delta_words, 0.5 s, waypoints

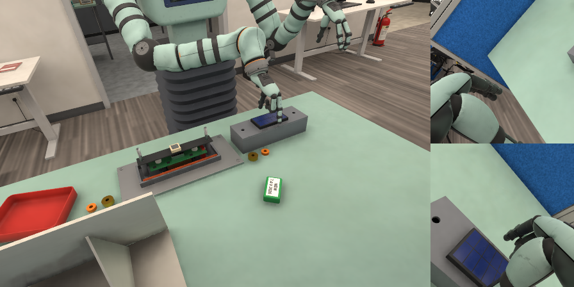R 124 362 609, 0 100 0, 40 1 -92, 58, tips 13 -9 104, 13 87 104, 5 37 63. L 340 240 799, 0 100 0, -40 0 92, 81, tips 13 10 103, 18 -89 104, 3 -90 105. Base. Camera 1293, -5 60 80, 100 9 0

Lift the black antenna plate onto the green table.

R left 68 up 28 near 31 tipaway 0 close 34t500524487i500476487m501500499 L right 0 B500500500
